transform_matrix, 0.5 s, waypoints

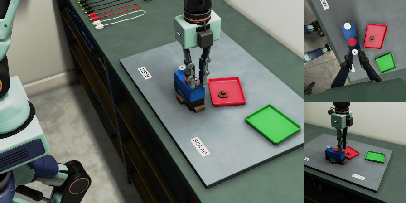R 511 -150 127, 0 0 -100, 99 -12 0, 20. Base. Camera 78 -808 761, 31 68 -67, 88 -47 -7
matrix: 0.116 0.993 0.003 0.511 0.993 -0.116 0.001 -0.150 0.001 0.003 -1.000 0.127; gripper: 0.020
base: 0.000 0.000 0.000

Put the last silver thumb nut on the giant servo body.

matrix: 0.116 0.993 0.003 0.511 0.993 -0.116 0.001 -0.150 0.001 0.003 -1.000 0.115; gripper: 0.014
